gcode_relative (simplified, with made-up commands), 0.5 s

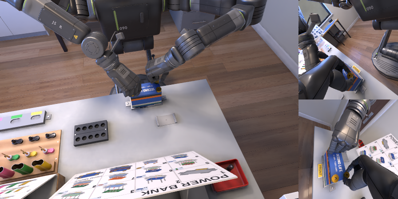R 455 -53 102, 0 0 -100, 66 75 0, 7, tips 15 32 124, 16 62 125, 7 45 63, -10 43 56, -22 41 51. L 414 52 102, 0 0 -100, 37 93 0, 7, tips 16 -31 124, 15 -61 125, 7 -45 63, -10 -43 56, -22 -42 51. Base. Camera 899 -52 669, -57 8 -82, 19 98 -3

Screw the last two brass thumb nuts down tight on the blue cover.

T1 G91 G1 X0.5 Y-0.3 Z0.1 A0.0 B0.1 C-32.7 S0.0
T2 G91 G1 X0.1 Y-0.5 Z0.0 A0.0 B-0.1 C-32.8 S0.0
